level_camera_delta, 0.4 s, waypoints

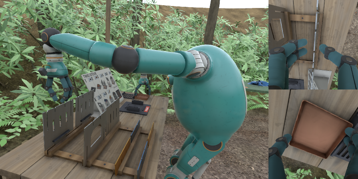R 112 407 1412, 7 100 -2, -98 6 -18, 116, tips 0 -58 148, 12 74 143, -12 76 144. L -291 220 623, 8 100 -3, -96 8 25, 26, tips 0 22 146, 12 -21 146, -12 -21 146. Base. Camera 448, 2 25 97, 100 -6 0

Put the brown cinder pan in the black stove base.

R500509498495444497510t500478495i500507500m500510496 L499502500500500499501t500500500i500500500m500500500 B500500500
